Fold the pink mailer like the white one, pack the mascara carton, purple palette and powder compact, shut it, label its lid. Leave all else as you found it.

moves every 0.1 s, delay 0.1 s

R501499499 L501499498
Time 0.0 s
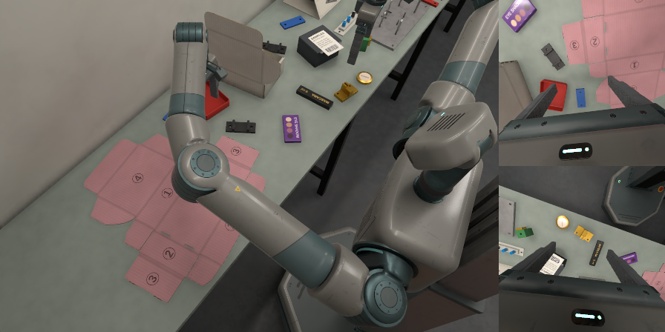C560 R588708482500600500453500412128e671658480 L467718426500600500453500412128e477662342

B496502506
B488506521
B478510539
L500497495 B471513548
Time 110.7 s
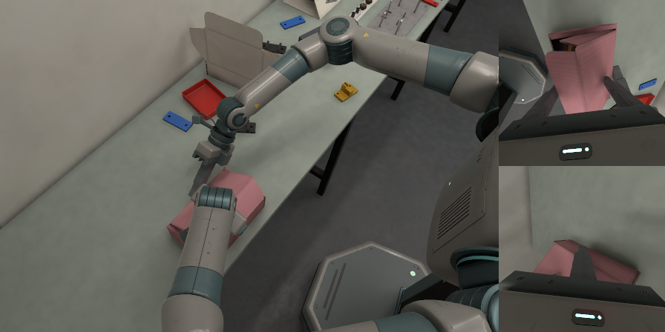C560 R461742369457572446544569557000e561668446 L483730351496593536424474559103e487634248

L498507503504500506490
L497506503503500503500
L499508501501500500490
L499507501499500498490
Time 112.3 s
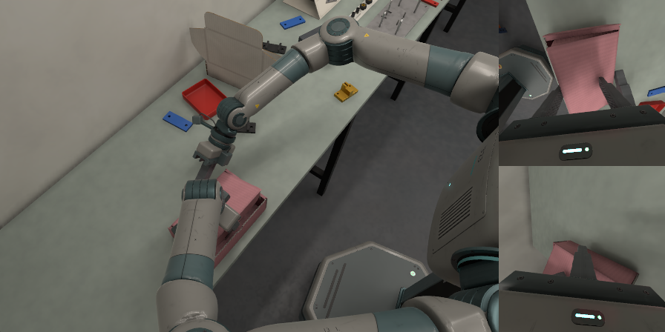C560 R462742369457572445544569557000e561668446 L484734350511596524421494561097e485635257

L510508494491500489509
L508506495493500491500
L506504497494500492500
L505504498
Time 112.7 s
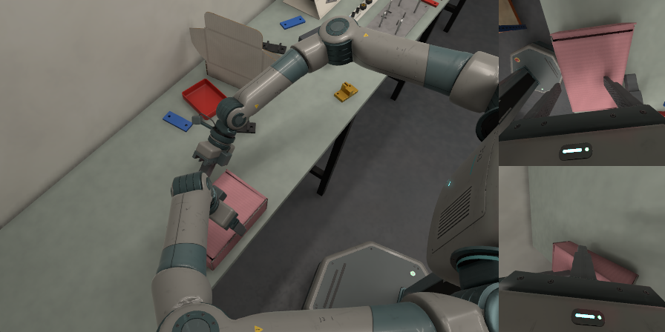C560 R462742369457572445544569557000e561668446 L486736348522596515421508561107e485637261

hold
hold
R504485503 L504493498
R508470508 L503483499498498498489
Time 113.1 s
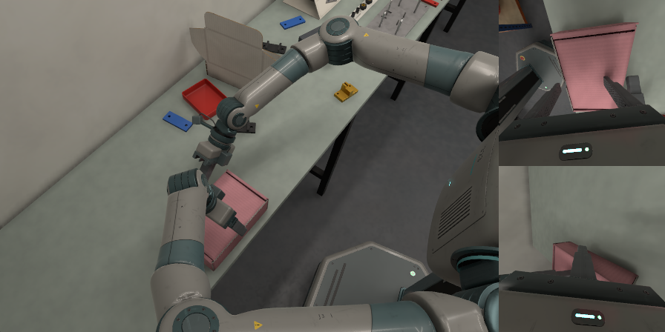C560 R462742369457572445544569557000e561668446 L486736348524596514421511561107e485637262

R513453515 L498474504496486499500e502481504
R521446521 L493470510494473501486e503473509
R531445532499500500500 L489474514492462502500e503472517
R541448542499501500500 L486480516491457503487e503475522
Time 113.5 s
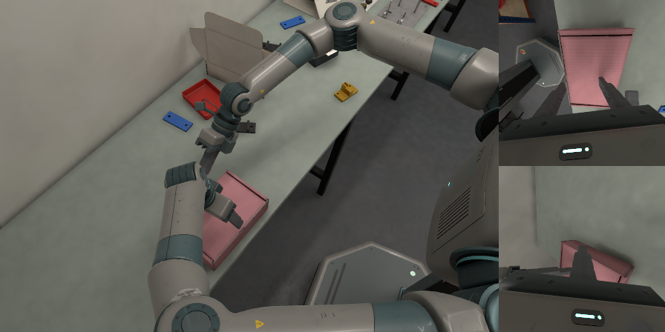C560 R467727374457572446544569557000e568656456 L485728350521597514411514543082e486629264

R547452549499501501500 L485485516491455503500e504475526
R550454551499501501500 L484486516491454503486e505475530
R552456552498501501500 L485486515491454503500e505480530
R552457552498502501510 L485487514491454503487e504488529
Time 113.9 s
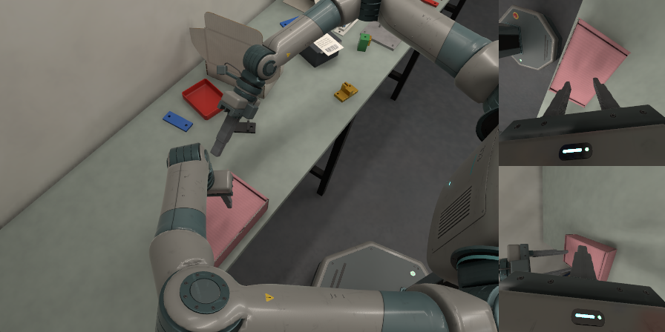C560 R483710391455571446544571555000e589647472 L479723356511599512401512488055e487620273

R553462554498503501506 L486488514491455504500
R554468556497504502504 L486488513491456504492
R555476558496506503500 L488488511493461503500e504496528
R557484560495508504505 L491490508494468502500e502503521
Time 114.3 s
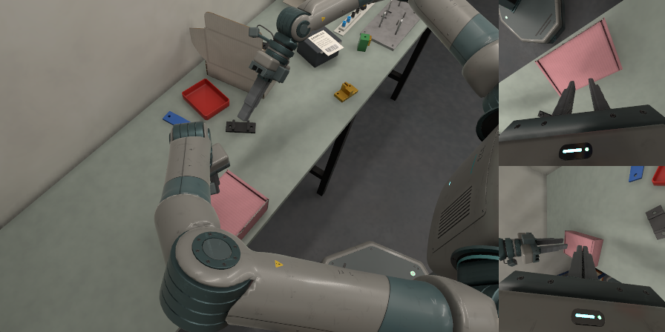C560 R501697411451568446545573551005e616644483 L474719361502600504422504437034e490615283

R556493560494510506500 L494494504497480502500e500506513
R556501559493512507503 L497497501498491501500
R555508559492513507500
R554513559492514507504
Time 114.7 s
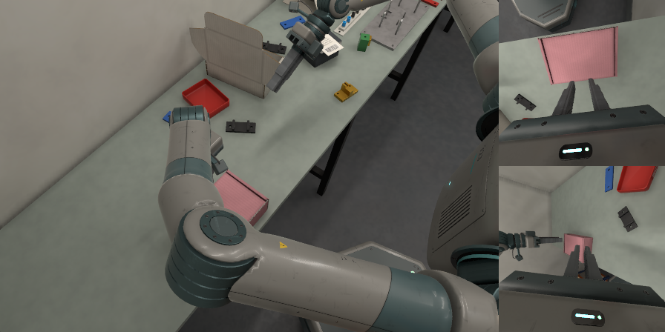C560 R521695432439560448545580540012e650649486 L471717363500600500439500421034e490616286

R554515559492514508500
R554516560492515508503
R554516560491515508500
R554516561492515508504
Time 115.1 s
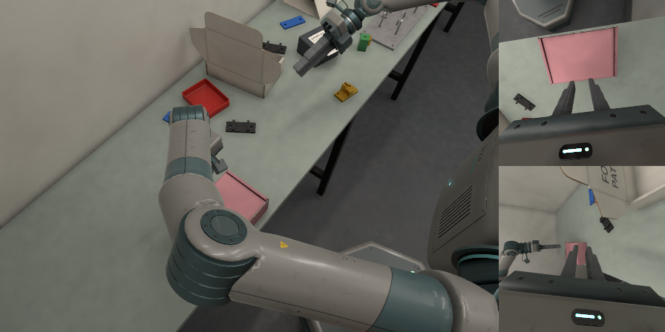C560 R541700454425548455542588523019e678650480 L472717363500600500439500421034e490616286

R554516561492515508500
R554515561492515508504e540495481 Le500501502
R554515561492515509500e533499483
R554514561492515509503e528504485 Le500501503
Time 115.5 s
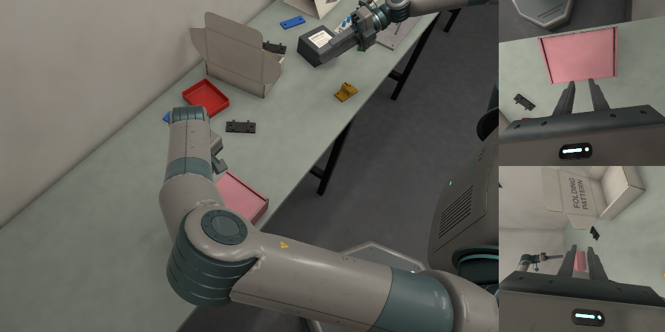C560 R560707476413536465536593506027e694647472 L471717363500600500439500421034e490616286

R554516561492515508500
R554515560492515508504
R554515559492515508500
R552514558493514508500
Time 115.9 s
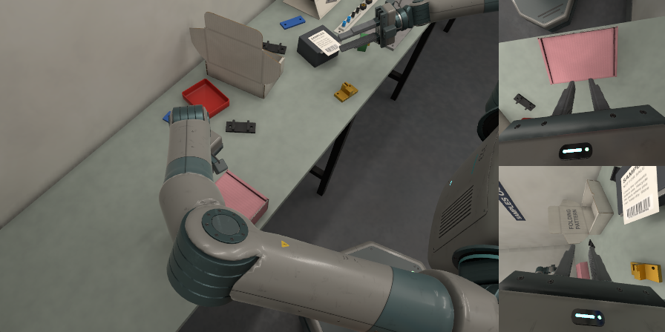C560 R580713497405524479526596490034e701649468 L472717363500600500439500421034e490616286

R547512551494513507500e497508501
R538510542495511506500e494506504
R523505525
R510502511498503501503
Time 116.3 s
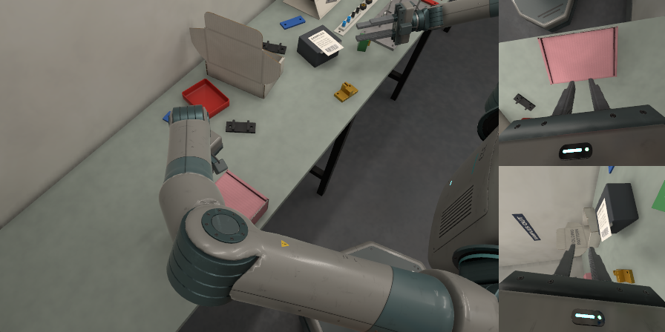C560 R596717515401514492515597480034e700651469 L472717363500600500439500421034e490616286

hold
hold
hold
hold
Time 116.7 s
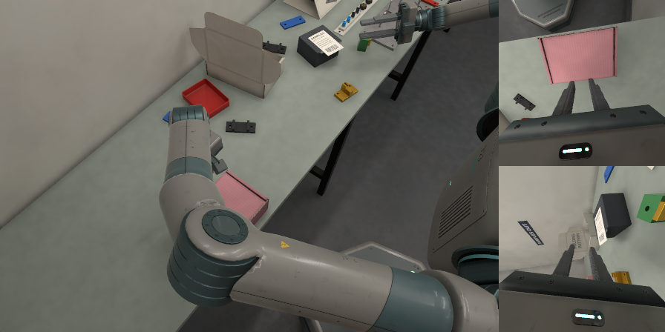C560 R597718517401514493515597479037e700651469 L471717363500600500439500421034e490616286

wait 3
R500498497 L500500497
R499498496
hold
R500499498
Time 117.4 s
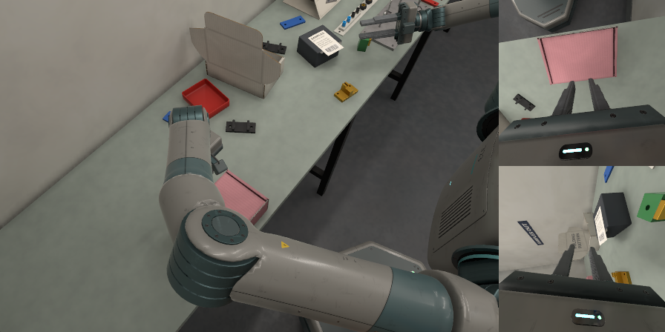C560 R597718516401514493515597479037e700651469 L471717363500600500439500421034e490616286

hold
hold
R498510498
R495522498e474503515
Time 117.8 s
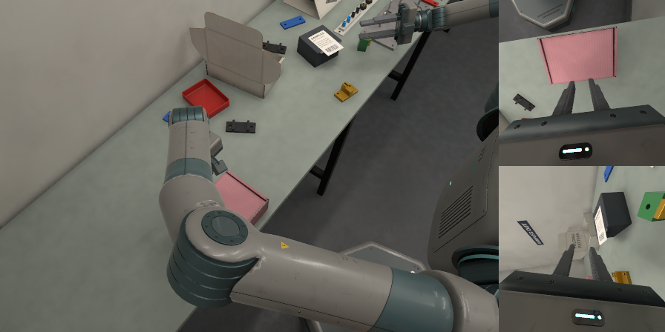C560 R597718516401514493515597479037e699651469 L471717363500600500439500421034e490616286

R492535498e461507521
R490541498e454510523
R484537497e457514519
R479528496e463515513
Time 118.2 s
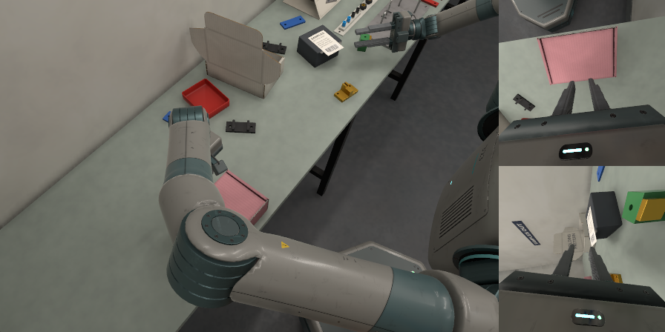C560 R594730516401514493515597478037e685654477 L471717363500600500439500421034e490616286

R475515496e474512508
R475506496e483509505
R477500497500501500500
R481498498
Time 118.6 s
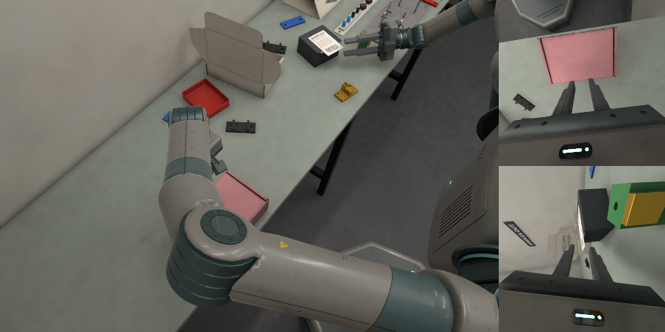C560 R585736515401514493515597479037e679657479 L471717363500600500439500421034e490616286

R488498498
hold
hold
R501499499500500500463
